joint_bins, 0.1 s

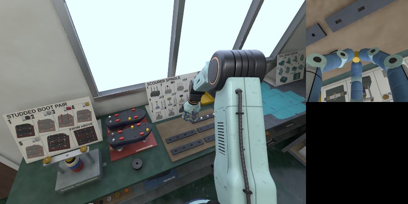R joints 25 39 96 3 40 -61, 477 -226 111, 0 0 -100, 84 55 0, 10, tips 0 -13 146, 10 6 146, -12 6 146. Torso joints 309. Base. Camera 47 181 767, 69 -26 -68, -35 -94 0

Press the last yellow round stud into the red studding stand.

121 127 125 126 132 134 0 128 128 128 128 128 128 128 128 128 128 128 128 128
